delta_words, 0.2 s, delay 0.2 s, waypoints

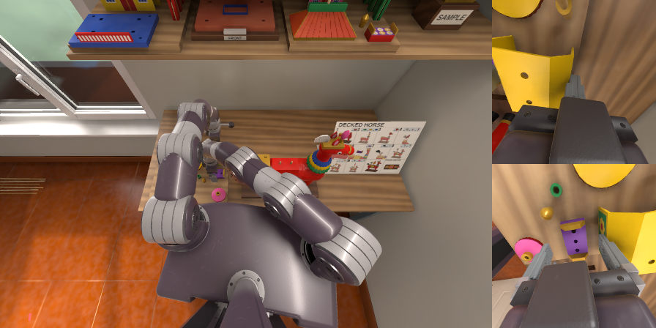R -157 881 410, 0 100 1, -1 -1 100, 92. L -158 879 591, 0 100 2, 0 -2 100, 0. Base. Camera 958, 0 89 46, 100 0 0

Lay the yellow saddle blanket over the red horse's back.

R up 16 away 3 tipaway 0 open 2 L up 15 near 5 tipnear 1 open 1 B500500501
